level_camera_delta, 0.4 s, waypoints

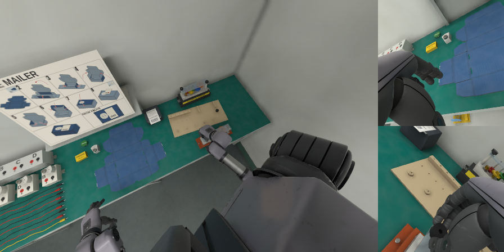R 96 818 242, 0 100 -1, -59 0 81, 17, tips 14 31 124, 22 62 125, 5 64 125, -12 43 56, -28 40 51. L -397 723 -166, 0 100 0, 74 0 -67, 96, tips 15 12 123, 26 -105 124, 5 -106 125, -16 -106 122, -40 -102 103. Base. Camera 1729, 0 93 36, 100 0 0

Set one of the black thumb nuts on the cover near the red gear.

R500499501500533499502t500499500i500501500m500501500r500500500l500500500 L500500501500500500500
